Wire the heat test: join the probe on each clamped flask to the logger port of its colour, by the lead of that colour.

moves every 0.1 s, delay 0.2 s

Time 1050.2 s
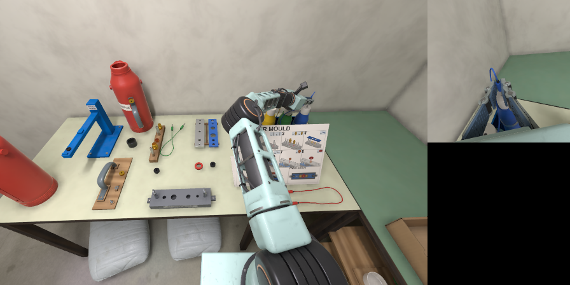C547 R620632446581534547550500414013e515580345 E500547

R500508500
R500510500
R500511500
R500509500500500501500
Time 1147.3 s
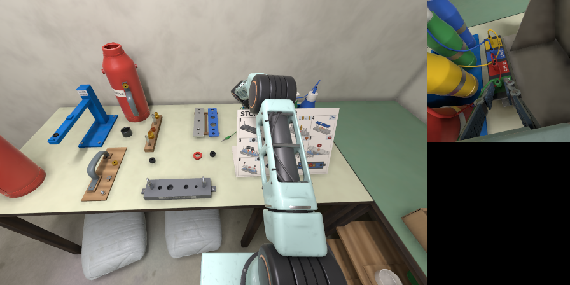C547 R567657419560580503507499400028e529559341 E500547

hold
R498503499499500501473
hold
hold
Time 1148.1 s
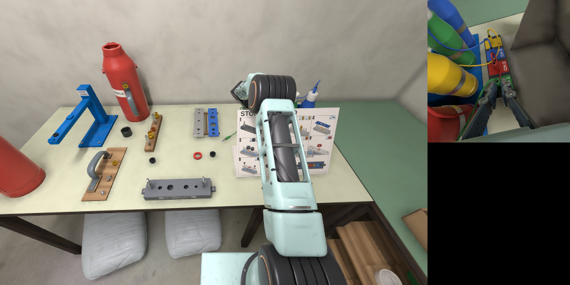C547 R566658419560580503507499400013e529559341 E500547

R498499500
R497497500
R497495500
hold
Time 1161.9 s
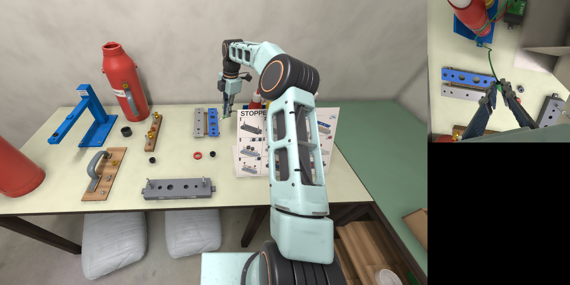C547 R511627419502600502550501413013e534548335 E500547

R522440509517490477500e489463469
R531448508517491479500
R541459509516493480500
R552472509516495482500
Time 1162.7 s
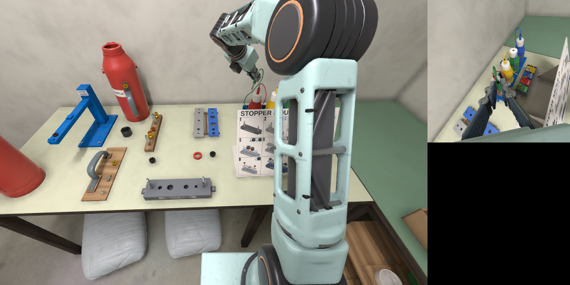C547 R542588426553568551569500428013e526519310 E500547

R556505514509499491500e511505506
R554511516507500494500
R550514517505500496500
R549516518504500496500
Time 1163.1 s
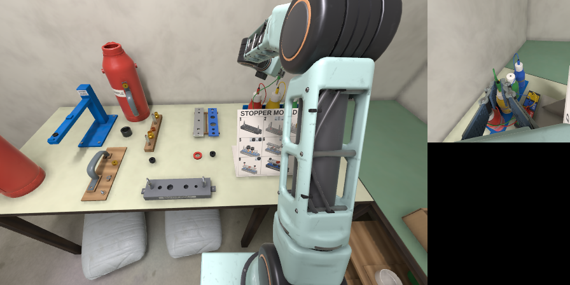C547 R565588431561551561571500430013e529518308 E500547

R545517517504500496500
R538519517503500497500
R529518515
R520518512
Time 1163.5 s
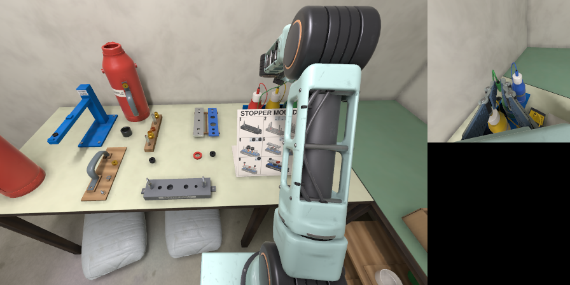C547 R588595439564542565571499430013e534524316 E500547

R512515509501500500500
R506510506
R503505503
R501502501
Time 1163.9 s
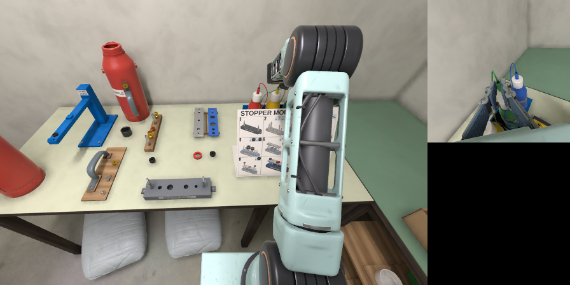C547 R596602444564541565571500430013e537531322 E500547

R501501500
hold
hold
hold
R500505500
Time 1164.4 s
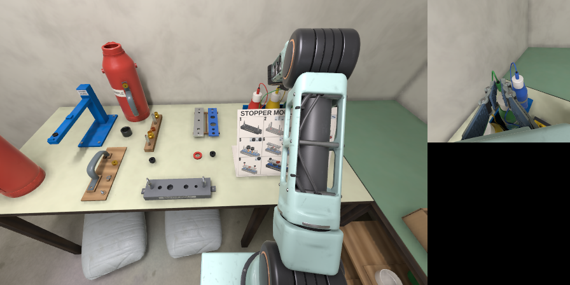C547 R596603445564541565571500430013e538532324 E500547

R500509501
R500508501501500499500
R500505500
R500505499
R500505500
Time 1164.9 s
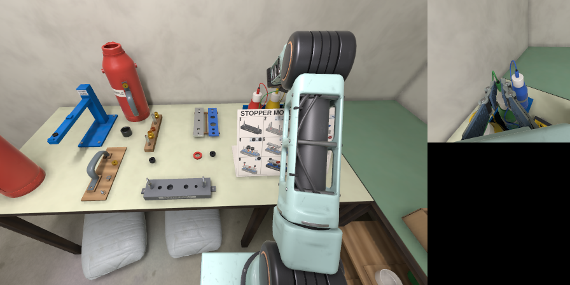C547 R596605445564540565571500430013e537533325 E500547

R500506500
R500506500
hold
R500501500
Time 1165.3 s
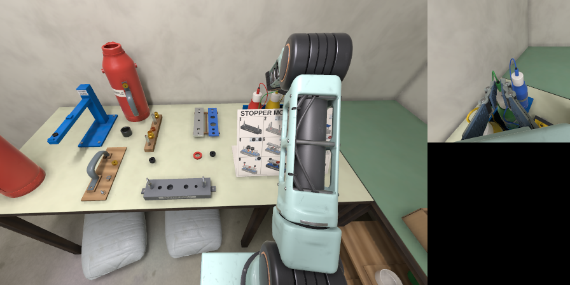C547 R596608445564540565571500430013e537534326 E500547

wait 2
R500501500
R500503500
R500505500
R500507500
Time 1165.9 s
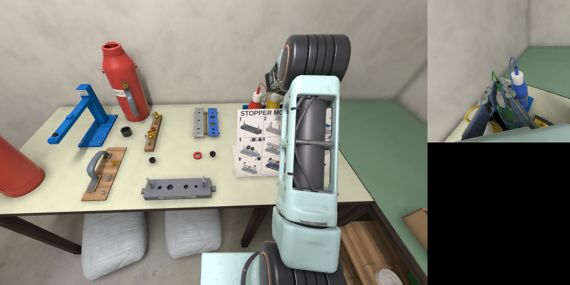C547 R596609445564540565571500430013e537535326 E500547

R500508500
R500510500
R500512500
R500511500
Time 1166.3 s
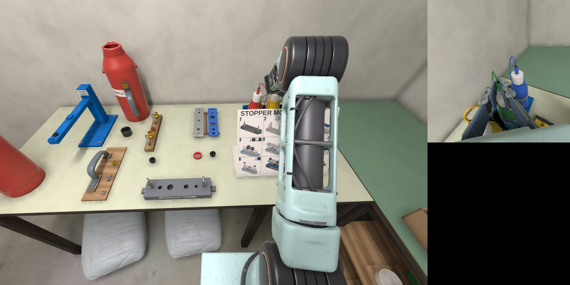C547 R597610445565539566571500430013e537535327 E500547

R500511500
R500513500498500501500
R500515500
R500517500
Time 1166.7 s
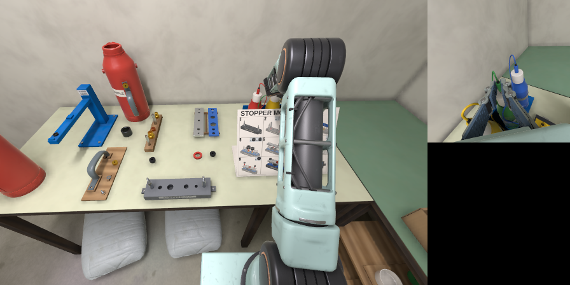C547 R597611445565538566571500430013e537536328 E500547

R500519500
R500521500
R500522500
R500521499
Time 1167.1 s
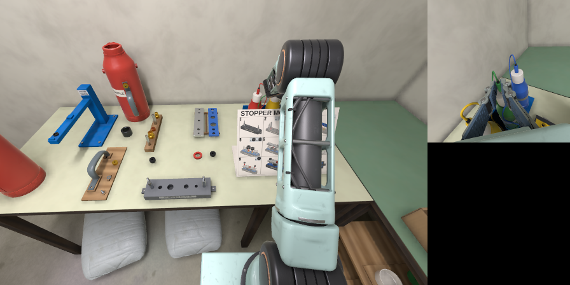C547 R597612446565537566571500430013e537537329 E500547

R500521500
R500521500
R500523500
R500525500
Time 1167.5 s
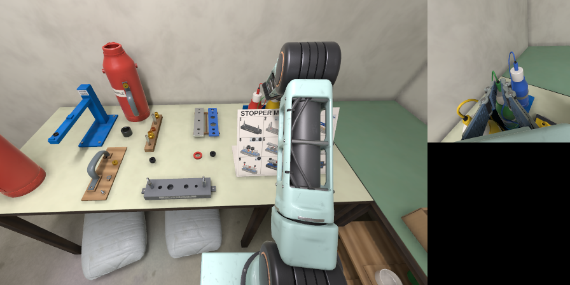C547 R597614446565537566571500430013e537538330 E500547

R500527499
R500528499
R501503503499500500500
hold
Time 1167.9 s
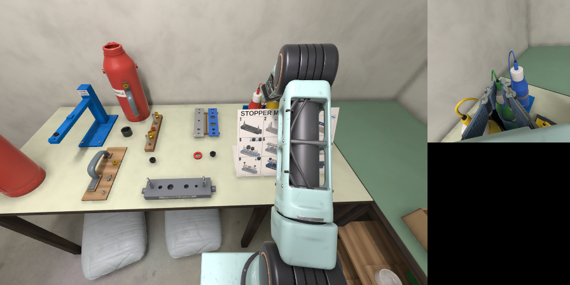C547 R597615446565536567571500430013e537539331 E500547

hold
hold
R501501502
hold
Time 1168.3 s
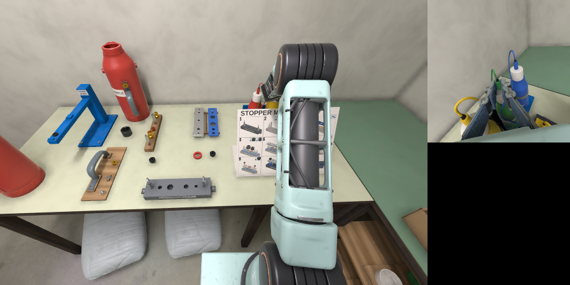C547 R597616445566536566571500430013e537539330 E500547

hold
R501499502
R501497502
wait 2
R500500500500500500500
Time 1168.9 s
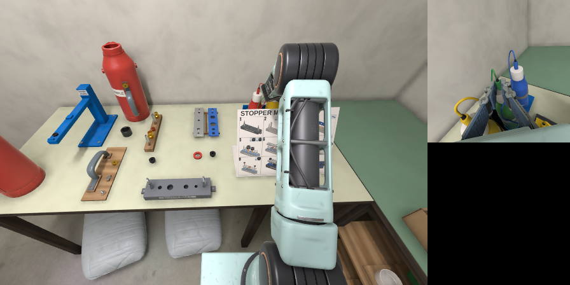C547 R596616445566537566571499430013e537539329 E500547

hold
hold
hold
R500500500500500500517
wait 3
R499499499
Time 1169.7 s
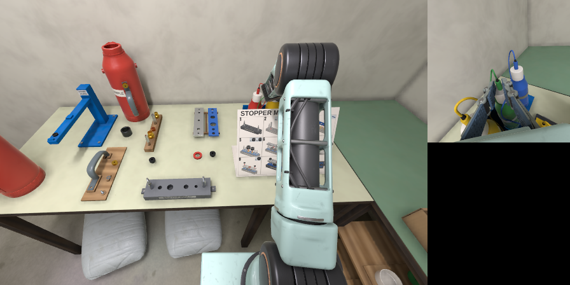C547 R596616445566537566571500430025e537539329 E500547

R496495497
R491490493501500500500
R484484485
R477480478499501502500
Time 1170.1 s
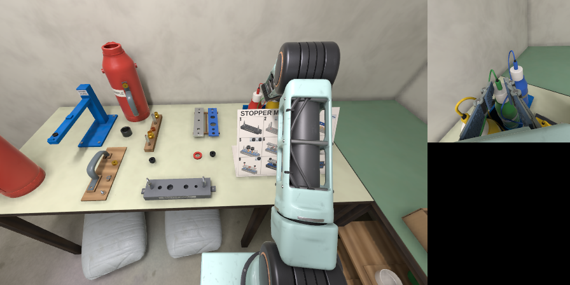C547 R596615444566537566571500430030e536538328 E500547

R470473474497502504500
R465468474494504506500
R461466476492506508500
R455468479490507510500
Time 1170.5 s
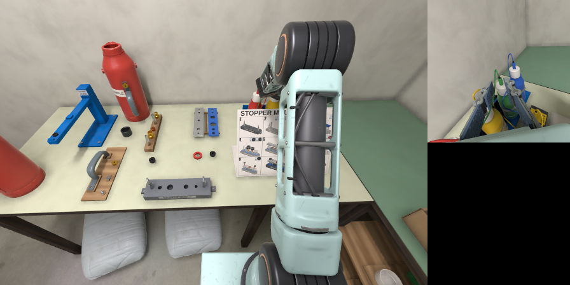C547 R586606436565539565571501429030e532527320 E500547

R449477484489508512500
R442485488489508514500
R437493492490508514500
R437498494490508514500
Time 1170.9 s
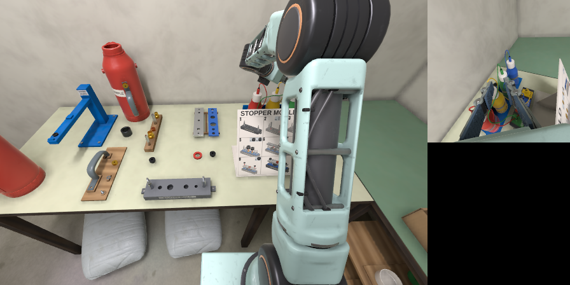C547 R567593427564556553563501423030e528519310 E500547

R440501495491507513500e491515519
R450501496492506511500
R467500497495504508500
R479501499497502505500
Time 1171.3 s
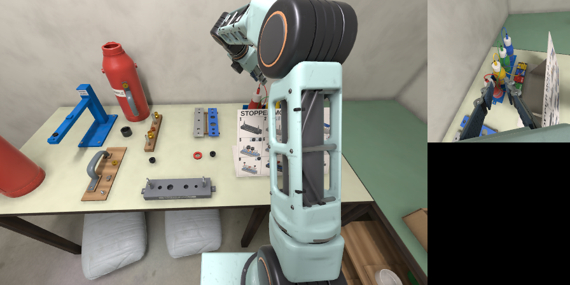C547 R544590423557573538555501417030e524523314 E500547

R490500499
R497500500
hold
hold
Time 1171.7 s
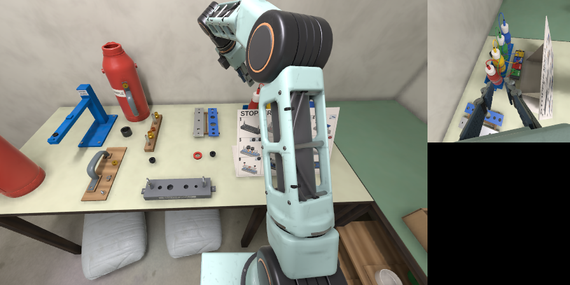C547 R530591422551580530551500414030e522526318 E500547

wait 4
R499500500
hold
hold
hold
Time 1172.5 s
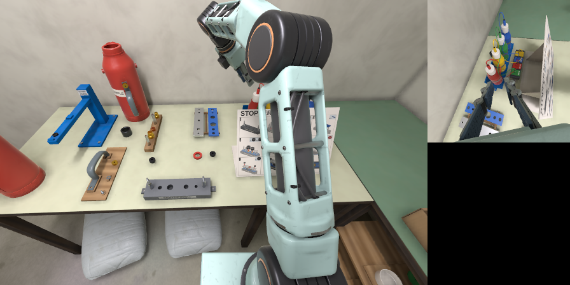C547 R530591422551580530551501414030e521526318 E500547

hold
hold
hold
hold
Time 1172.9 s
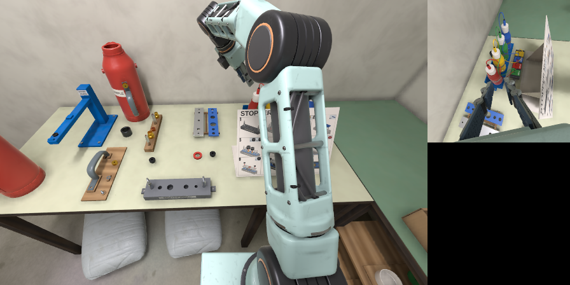C547 R530591422551580530551501414030e521526318 E500547

hold
hold
hold
hold
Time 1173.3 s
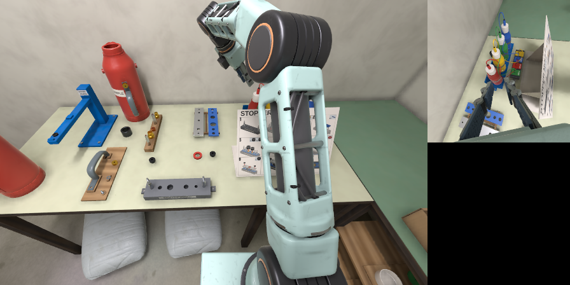C547 R530591422551580530551501414030e521526318 E500547

done
